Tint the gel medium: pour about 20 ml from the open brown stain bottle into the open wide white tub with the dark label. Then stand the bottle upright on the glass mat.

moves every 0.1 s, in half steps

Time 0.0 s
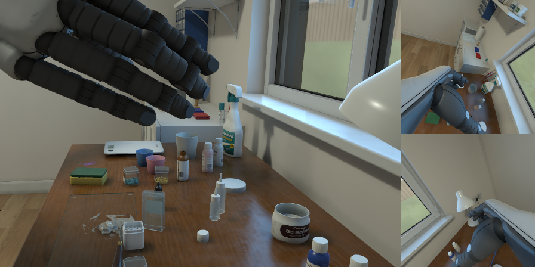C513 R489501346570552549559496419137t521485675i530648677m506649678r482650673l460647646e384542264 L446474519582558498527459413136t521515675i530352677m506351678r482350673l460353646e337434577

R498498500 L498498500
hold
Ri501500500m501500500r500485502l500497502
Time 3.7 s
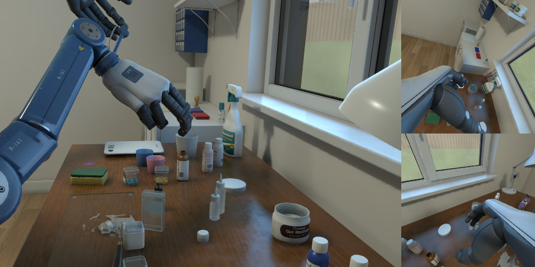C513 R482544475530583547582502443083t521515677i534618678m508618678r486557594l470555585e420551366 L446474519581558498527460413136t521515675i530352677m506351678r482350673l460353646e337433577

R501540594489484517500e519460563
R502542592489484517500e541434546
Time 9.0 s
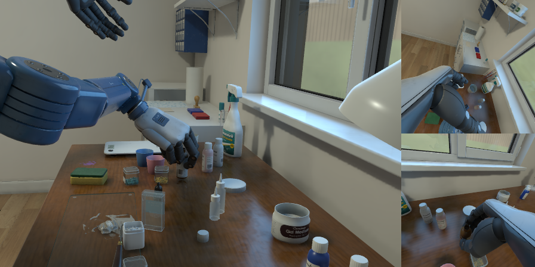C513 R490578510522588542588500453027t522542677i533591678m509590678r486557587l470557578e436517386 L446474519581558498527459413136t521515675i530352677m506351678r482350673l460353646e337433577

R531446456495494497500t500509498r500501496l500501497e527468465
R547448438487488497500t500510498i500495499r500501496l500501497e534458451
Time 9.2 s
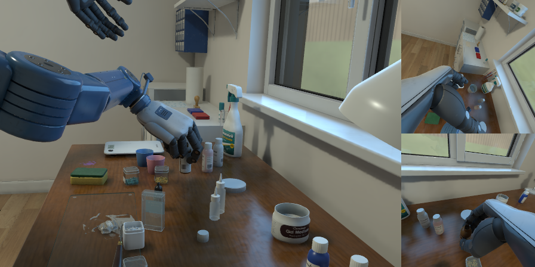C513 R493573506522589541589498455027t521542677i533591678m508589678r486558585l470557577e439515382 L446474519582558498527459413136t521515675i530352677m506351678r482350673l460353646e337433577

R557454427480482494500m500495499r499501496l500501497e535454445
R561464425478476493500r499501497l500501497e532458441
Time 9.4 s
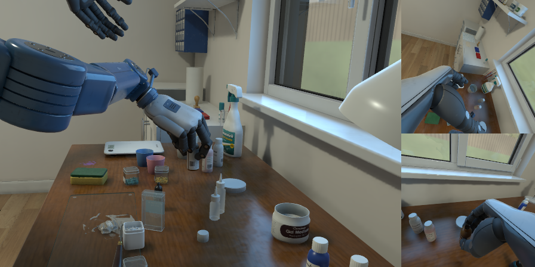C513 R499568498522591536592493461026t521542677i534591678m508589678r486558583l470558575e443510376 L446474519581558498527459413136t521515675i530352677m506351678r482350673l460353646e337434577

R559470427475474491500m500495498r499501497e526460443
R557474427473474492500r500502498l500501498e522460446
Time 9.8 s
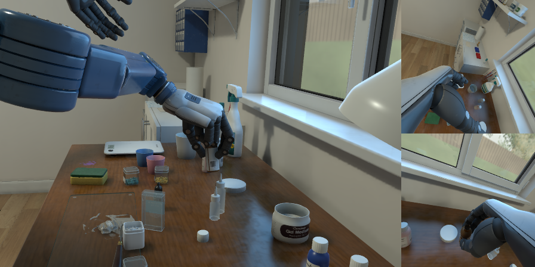C513 R512563482522595522597482482026t521542677i534591678m508588678r486560580l469559572e449500362 L446474519581558498527459413136t521515675i530352677m506351678r482350673l460353646e337434577

R560484423475474491500
R560488423475474491500e510470446
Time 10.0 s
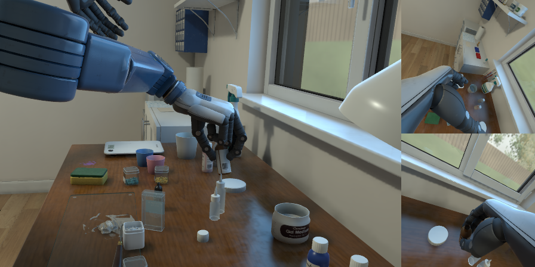C513 R517563476523596516597478491026t521543677i534591678m508588678r486560579l469559572e450497356 L446474519582558498527459413136t521515675i530352677m506351678r482350673l460353646e337434577

R562490420475476491500e509466449
R561492418475476489500e507468451
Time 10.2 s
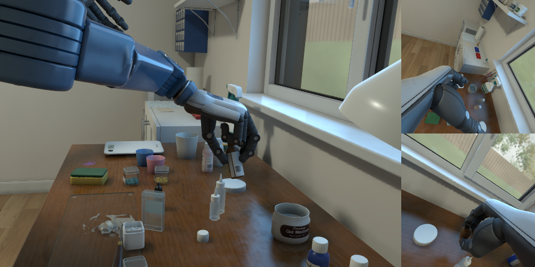C513 R526562466525596508596474505026t521543676i534591678m508588678r486560579l469559572e451493350 L446474519582558498527459413136t521515675i530352677m506351678r482350673l460353646e337434577

R559492419475474489500e505474452
R558494421475474491500e502478454
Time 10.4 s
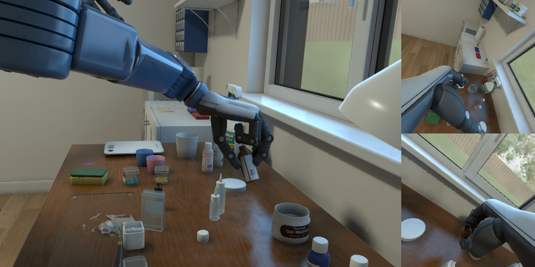C513 R533561457529596501594471517026t521543676i534591678m508588678r486560579l469559572e452489344 L446474519581558498527459413136t521515675i530352677m506351678r482350673l460353646e337434577

R556498424475474491500e501480461
R555500428475474489500e500480465
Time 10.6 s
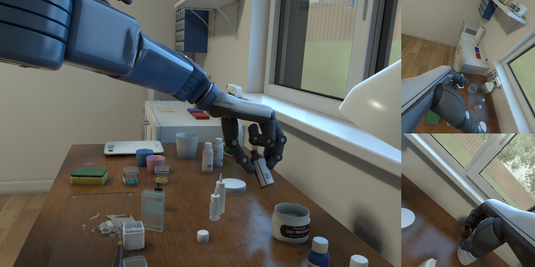C513 R540561449532595495591471529026t521543676i534591678m508588678r486560579l469559572e452486339 L446474519582558498527459413136t521515675i530352677m506351678r482350673l460353646e337433577

R550502431475474489500e502484473
R546502434475476491500e501484477
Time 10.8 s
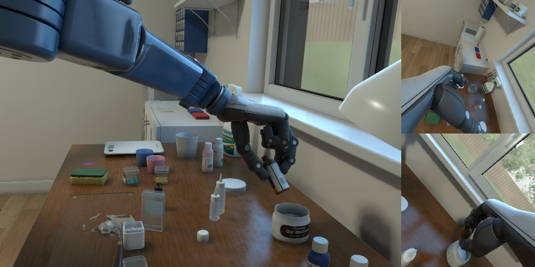C513 R546562441536592489587471541026t521543676i534591678m508588678r486560579l469559572e452484335 L446474519581558498527459413136t521515675i530352677m506351678r482350673l460353646e337434577

R545504436475476491500e499484480
R542506441475474491500
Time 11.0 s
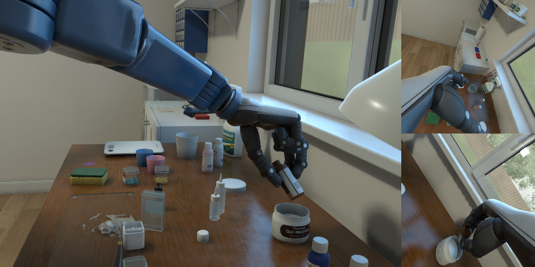C513 R551562435540590483582473551026t521543676i534591678m508588678r486560579l469559572e452482332 L446474519582558498527459413136t521515675i530352677m506351678r482350673l460353646e336434577

R539506444477476491500
R532510452482480492500
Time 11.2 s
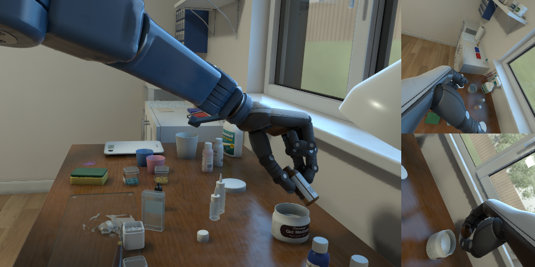C513 R556563428545587479576475561026t521543676i534591678m508588678r486560579l469559572e452480330 L446474519581558498527459413136t521515675i530352677m506351678r482350673l460353646e336434577

R526514461487486495500
R518512473491492496500
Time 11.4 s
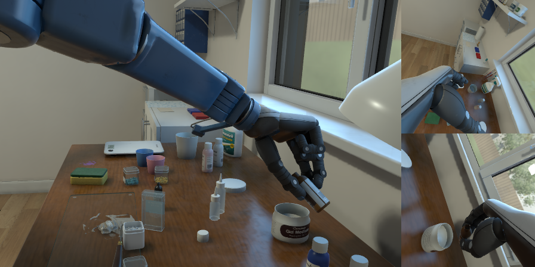C513 R559565424548585477571477566026t521543676i534591678m508588678r486560579l469559572e452480328 L446474519581558498527459413136t521515675i530352677m506351678r482350673l460353646e336434577

R507508486495496497500
R501504494
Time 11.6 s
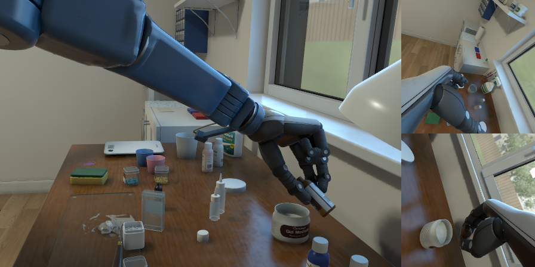C513 R561566423549584476570478568026t521543676i534591678m508588678r486560579l469559572e452481328 L446474519581558498527459413136t521515675i530352677m506351678r482350673l460353646e336434577

hold
hold
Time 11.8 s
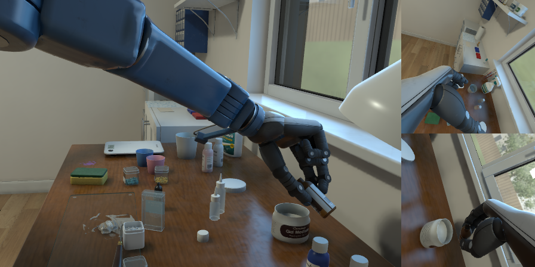C513 R561566422550583476570478568026t521543676i534591678m508588678r486560579l469559572e452481328 L446474519581558498527459413136t521515675i530352677m506351678r482350673l460353646e336434577

hold
hold
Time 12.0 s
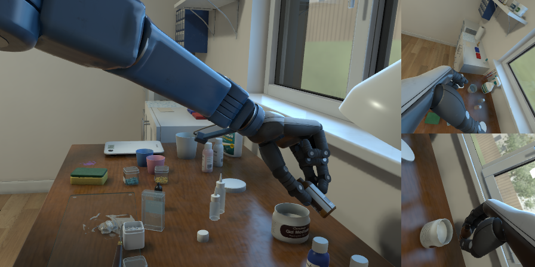C513 R561566423550583476570478568026t521543676i534591678m508588678r486560579l469559572e452481328 L446474519581558498527459413136t521515675i530352677m506351678r482350673l460353646e336434577

hold
hold
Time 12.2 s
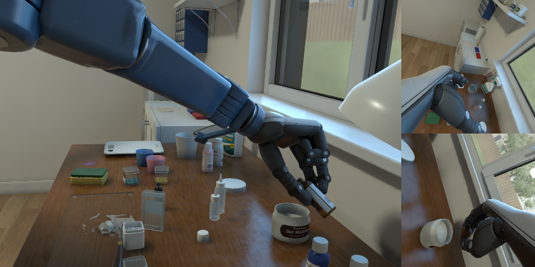C513 R561566423550584476570478568026t521543676i534591678m508588678r486560579l469559572e452481328 L446474519581558498527459413136t521515675i530352677m506351678r482350673l460353646e336434577

hold
hold
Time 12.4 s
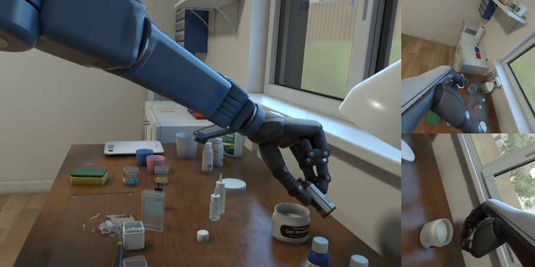C513 R561566423550584476570478568026t521543676i534591678m508588678r486560579l469559572e452481328 L446474519581558498527459413136t521515675i530352677m506351678r482350673l460353646e336434577

hold
hold
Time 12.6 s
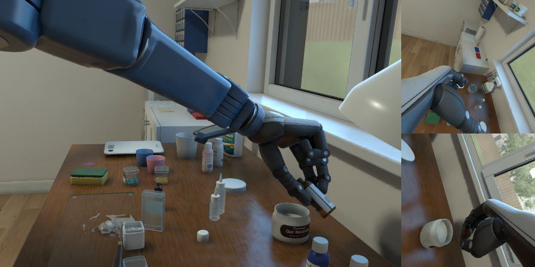C513 R561566423549584476570478568026t521543676i534591678m508588678r486560579l469559572e452481328 L446474519581558498527459413136t521515675i530352677m506351678r482350673l460353646e336434577

hold
hold
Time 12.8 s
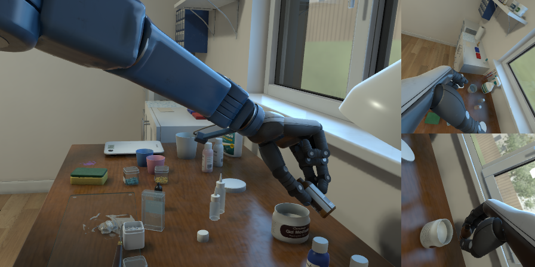C513 R561566423549584476570478568026t521543676i534591678m508588678r486560579l469559572e452481328 L446474519581558498527459413136t521515675i530352677m506351678r482350673l460353646e336434577

hold
hold
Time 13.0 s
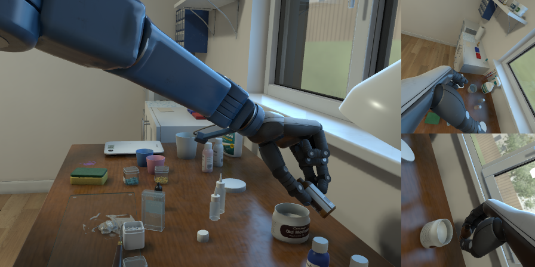C513 R561566423549584476570478568026t521543676i534591678m508588678r486560579l469559572e452481328 L446474519581558498527459413136t521515675i530352677m506351678r482350673l460353646e336434577

hold
hold
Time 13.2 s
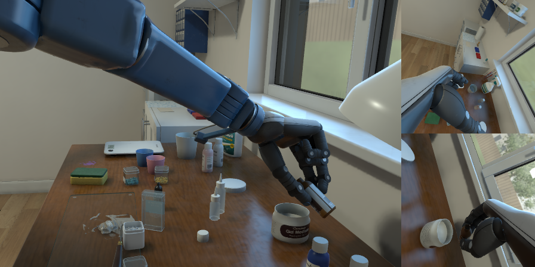C513 R561566423549584476570478568026t521543676i534591678m508588678r486560579l469559572e452481328 L446474519581558498527459413136t521515675i530352677m506351678r482350673l460353646e336434577

hold
hold
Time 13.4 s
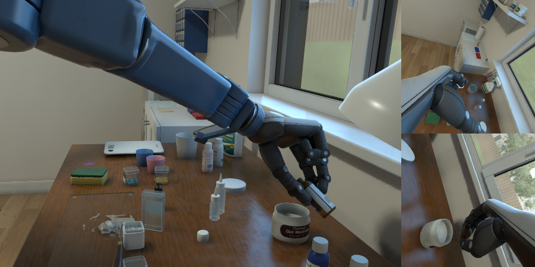C513 R561566423549584476570478568026t521543676i534591678m508588678r486560579l469559572e452481328 L446474519581558498527459413136t521515675i530352677m506351678r482350673l460353646e336434577

hold
hold
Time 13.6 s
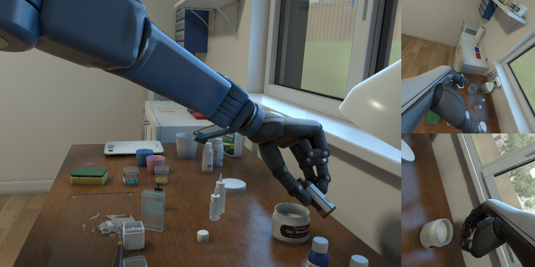C513 R561566423549584476570478568026t521543676i534591678m508588678r486560579l469559572e452481328 L446474519581558498527459413136t521515675i530352677m506351678r482350673l460353646e336434577

hold
hold
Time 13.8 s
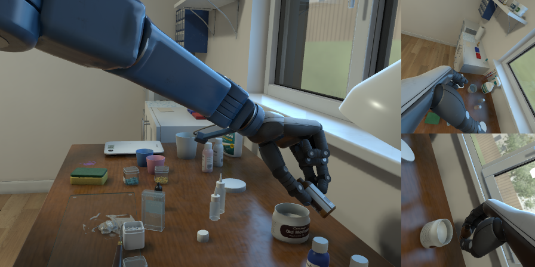C513 R561566423549584476570478568026t521543676i534591678m508588678r486560579l469559572e452481328 L446474519581558498527459413136t521515675i530352677m506351678r482350673l460353646e336434577

hold
hold
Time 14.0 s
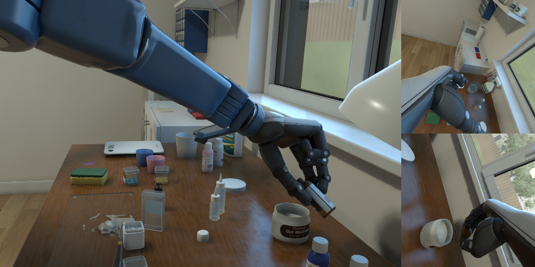C513 R561566423549584476570478568026t521543676i534591678m508588678r486560579l469559572e452481328 L446474519581558498527459413136t521515675i530352677m506351678r482350673l460353646e336434577

hold
hold
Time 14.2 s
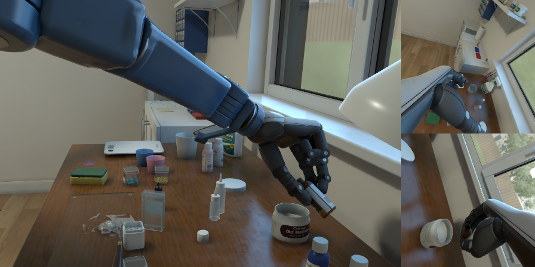C513 R561566423549584476570478568026t521543676i534591678m508588678r486560579l469559572e452481328 L446474519581558498527459413136t521515675i530352677m506351678r482350673l460353646e336434577

hold
hold
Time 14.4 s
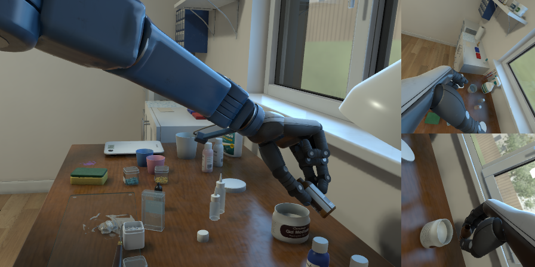C513 R561566423549584476570478568026t521543676i534591678m508588678r486560579l469559572e452481328 L446474519581558498527459413136t521515675i530352677m506351678r482350673l460353646e336434577

hold
R496500499497500495500
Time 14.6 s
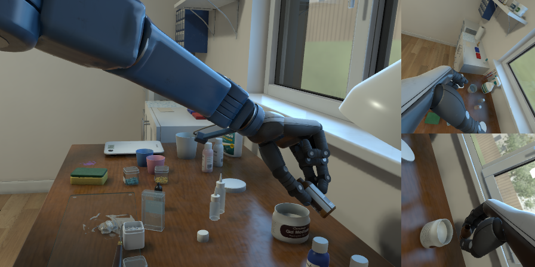C513 R561566423549584476570478568026t521543676i534591678m508588678r486560579l469559572e452481328 L446474519581558498527459413136t521515675i530352677m506351678r482350673l460353646e336434577

R496502499491500490500
R496506501486500483500
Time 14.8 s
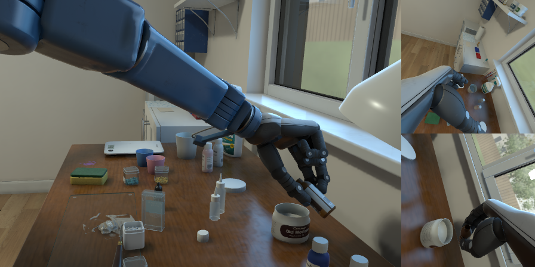C513 R560567423551582475569478568026t521543676i534591678m508588678r486560579l469559572e452482329 L446474519581558498527459413136t521515675i530352677m506351678r482350673l460353646e336434577

R498508500480500476500e500520529
R496512501479500472500e502524534
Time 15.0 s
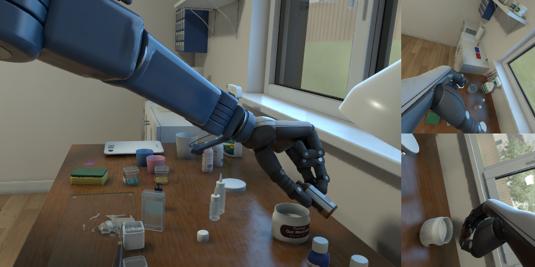C513 R561567422559575469567477570026t521543676i534591678m508588678r486560579l469559572e452484331 L446474519581558498527459413136t521515675i530352677m506351678r482350673l460353646e336434577

R497512503479500472500
R494516501478500474500
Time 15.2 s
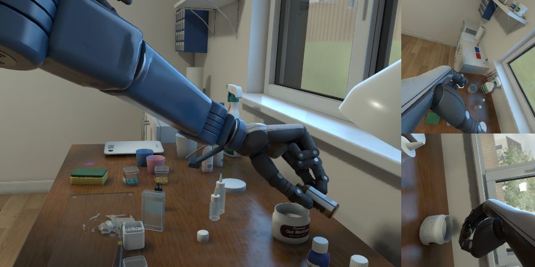C513 R561569423566566464565475572026t521543676i534591678m508588678r486561579l469559572e452486333 L446474519581558498527459413136t521515675i530352677m506351678r482350673l460353646e336434577

R496512501478500474500
R494510499479500472500
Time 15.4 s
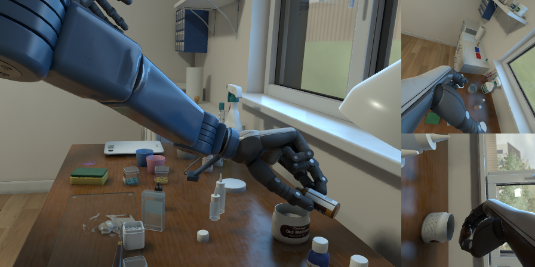C513 R561569423570558460563475574026t521543676i534591678m508588678r486561579l469559572e452489336 L446474519581558498527459413136t521515675i530352677m506351678r482350673l460353646e337434577

R494508499479500472500
R496506499477500472500
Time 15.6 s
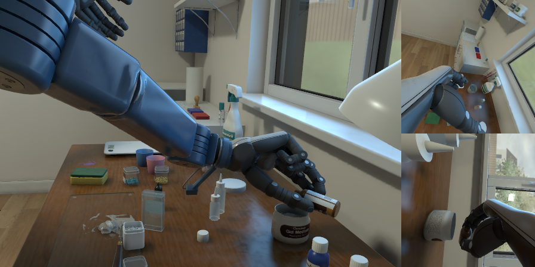C513 R561570423577545455559474576026t521543676i534591678m509588678r486561579l469559572e451492339 L446474519581558498527459413136t521515675i530352677m506351678r482350673l460353646e337434577

R496502501478500474500e498524546
R496502501483500479500
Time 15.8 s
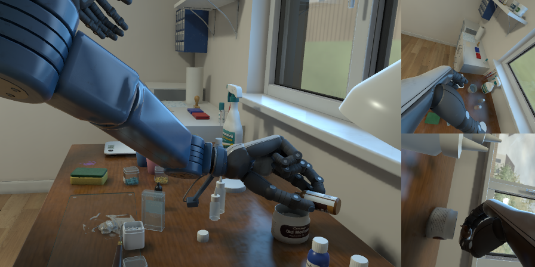C513 R561570423581534452557475578026t521543676i534591678m509588678r486561579l469559572e451495343 L446474519581558498527459413136t521515675i530352677m506351678r482350673l460353646e337434577

R498496500488500484500
hold
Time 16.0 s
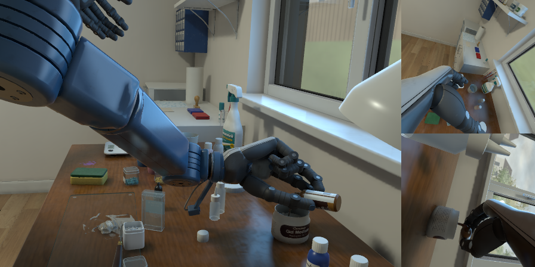C513 R561570423583527451555475579026t521543676i534591678m509588678r486561579l469559572e451496345 L446474519581558498527459413136t521515675i530352677m506351678r482350673l460353646e337434577

hold
hold
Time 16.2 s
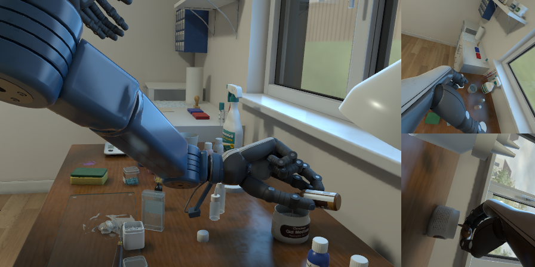C513 R561570423583526451555475580026t521543676i534591678m509588678r486561579l469559572e451496345 L446474519581558498527459413136t521515675i530352677m506351678r482350673l460353646e337434577

hold
hold
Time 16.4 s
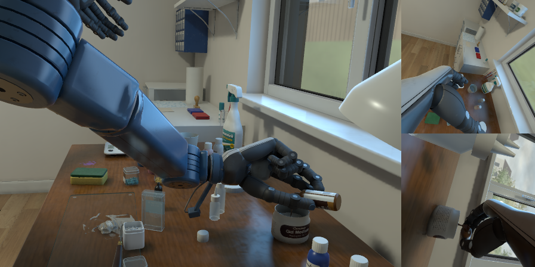C513 R561570423583526451555475580026t521543676i534591678m509588678r486561579l469559572e451496345 L446474519581558498527459413136t521515675i530352677m506351678r482350673l460353646e337434577

hold
hold
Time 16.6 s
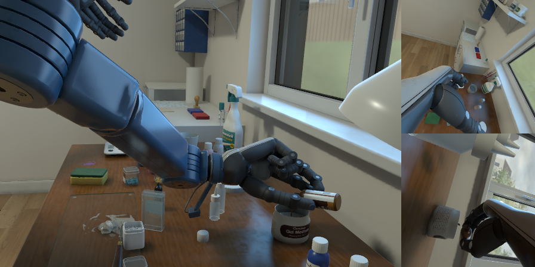C513 R561570423583526450555475580026t521543676i534591678m509588678r486561579l469559572e451496345 L446474519581558498527459413136t521515675i530352677m506351678r482350673l460353646e337434577

hold
hold
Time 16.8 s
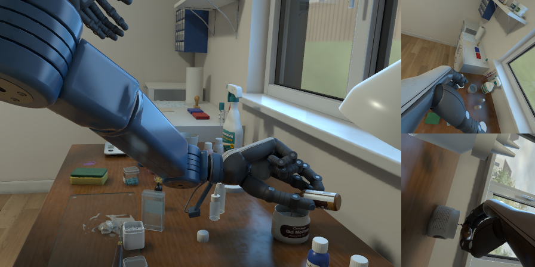C513 R561570423583526450555475580026t521543676i534591678m509588678r486561579l469559572e451496345 L446474519581558498527459413136t521515675i530352677m506351678r482350673l460353646e337434577

hold
R497496497505500505500
